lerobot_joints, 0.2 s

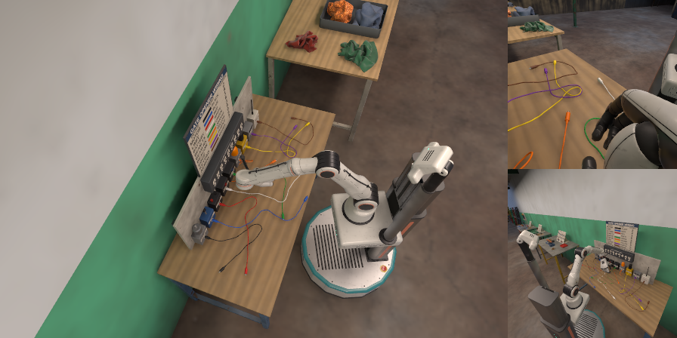R joints 8 32 90 -64 101 152, 569 -244 100, 20 -46 -87, -97 -19 -13, 15, tips 24 41 155, 25 92 156, 9 62 105, -14 57 94, -31 55 84. Torso joints 466. Base. Camera 560 721 1819, 2 -50 -87, -100 5 -5
{"j1.pos": 8.2, "j2.pos": 31.8, "j3.pos": 89.9, "j4.pos": -63.6, "j5.pos": 101.1, "j6.pos": 152.3, "grip.pos": 11, "thumb_x.pos": 24.1, "thumb_y.pos": 40.7, "thumb_z.pos": 154.7, "index_x.pos": 24.5, "index_y.pos": 92.2, "index_z.pos": 156.4, "middle_x.pos": 9.1, "middle_y.pos": 61.8, "middle_z.pos": 104.9, "ring_x.pos": -13.9, "ring_y.pos": 57.5, "ring_z.pos": 93.7, "little_x.pos": -30.6, "little_y.pos": 55.2, "little_z.pos": 84.3, "t1.pos": 466.4, "forward.pos": 0.0, "left.pos": 0.0, "turn_left.pos": 0.0}

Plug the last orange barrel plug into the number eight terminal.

{"j1.pos": 13.3, "j2.pos": 34.6, "j3.pos": 86.0, "j4.pos": -60.2, "j5.pos": 107.7, "j6.pos": 157.0, "grip.pos": 11, "thumb_x.pos": 24.3, "thumb_y.pos": 40.6, "thumb_z.pos": 154.7, "index_x.pos": 24.5, "index_y.pos": 92.0, "index_z.pos": 156.3, "middle_x.pos": 9.1, "middle_y.pos": 61.7, "middle_z.pos": 104.9, "ring_x.pos": -13.9, "ring_y.pos": 57.5, "ring_z.pos": 93.1, "little_x.pos": -30.3, "little_y.pos": 55.1, "little_z.pos": 84.3, "t1.pos": 466.4, "forward.pos": 0.1, "left.pos": 0.0, "turn_left.pos": 0.0}
